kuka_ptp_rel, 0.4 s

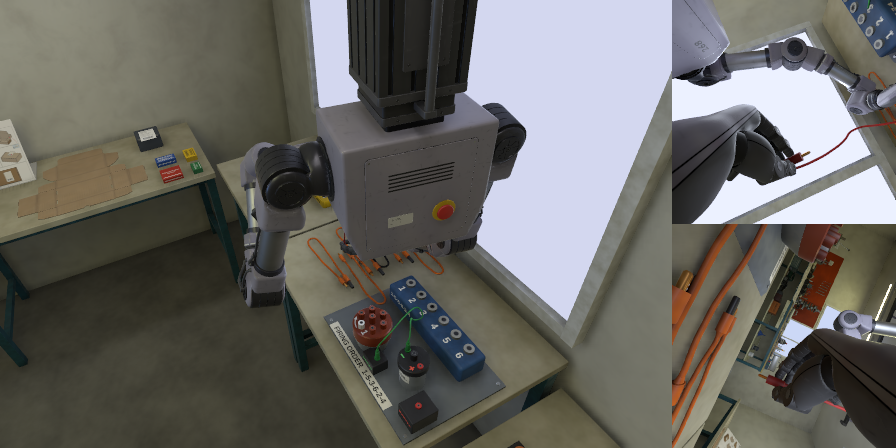R joints 7 -2 46 -99 84 -26, 407 15 948, 59 78 -23, -79 61 5, 7, tips 15 36 124, 21 59 125, 5 56 125, -12 41 58, -27 38 54. L joints 4 14 131 -99 83 60, 363 49 1320, 73 -59 -33, 63 78 0, 6, tips 15 -36 126, 21 -57 126, 5 -57 125, -12 -43 56, -28 -40 51. Torso joints 758. Base. Camera -693 306 1983, 75 -18 -64, -28 -96 -6

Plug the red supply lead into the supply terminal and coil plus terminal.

R: PTP_REL {A1 -2.51, A2 0.35, A3 3.98, A4 -0.33, A5 1.80, A6 0.94}
R: GRIP(0.0)
R: SET_ring({ring_x -0.1, ring_y 0.3, ring_z -1.4})
R: SET_little({little_x 0.0, little_y 0.5, little_z -1.1})
L: PTP_REL {A1 -3.21, A2 -0.76, A3 0.34, A4 1.35, A5 0.59, A6 -3.72}
L: GRIP(0.0)
